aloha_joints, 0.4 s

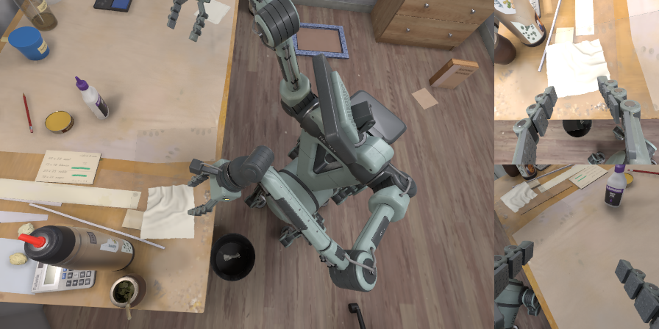R joints 158 8 79 91 65 109 -92, 300 -565 1112, 71 20 -67, 1 -96 -28, 116. L joints 108 7 -66 83 -99 91 41, 575 -144 1037, 47 -34 -81, -59 -81 0, 64. Torso joints 204. Camera 631 47 1682, -32 -24 -92, -75 66 8
[1.881, 0.115, -1.152, 1.446, -1.735, 1.591, 0.724, 0.56, 2.766, 0.139, 1.374, 1.592, 1.139, 1.895, -1.602, 1.00, 0.204]

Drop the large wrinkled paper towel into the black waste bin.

[1.855, 0.116, -1.165, 1.450, -1.762, 1.556, 0.724, 0.56, 2.765, 0.140, 1.375, 1.591, 1.140, 1.895, -1.601, 1.00, 0.204]
